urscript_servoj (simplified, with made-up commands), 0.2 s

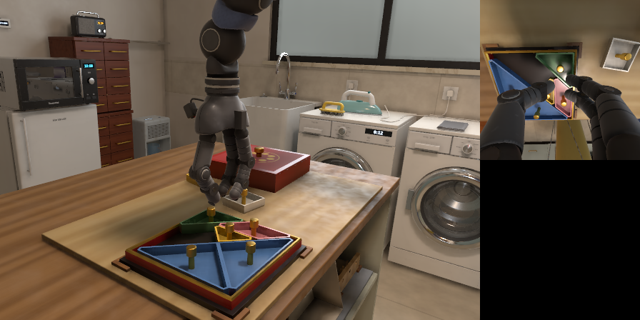R joints 125 10 -128 102 -53 28 -81, 740 32 105, -1 0 -100, -16 -99 0, 18, tips 0 -21 177, 15 19 178, -15 20 178. Torso joints 622. Camera 398 580 352, 47 -84 -28, -87 -49 3
servoj([2.1824, 0.1727, -2.2400, 1.7875, -0.9191, 0.4838, -1.4119])
rq_move(224)
set_thumb([0.000, -0.021, 0.177])
set_index([0.015, 0.019, 0.178])
set_middle([-0.015, 0.020, 0.178])
set_torso([0.622])

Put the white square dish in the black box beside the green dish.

servoj([2.1586, 0.2610, -2.2232, 1.7984, -0.9908, 0.4473, -1.5472])
set_thumb([0.000, -0.020, 0.177])
set_middle([-0.015, 0.021, 0.178])
